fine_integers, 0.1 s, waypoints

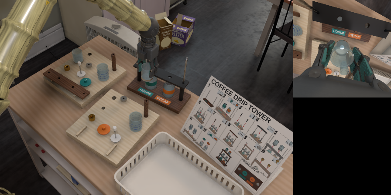R 798 -482 1089, 0 0 -100, -27 -96 0, 54. Base. Camera -210 -840 2089, 63 22 -75, 35 -94 2
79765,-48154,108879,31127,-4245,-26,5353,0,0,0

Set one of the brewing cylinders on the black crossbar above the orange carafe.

85856,-55544,111022,31210,-3567,-51,4502,2,0,-3
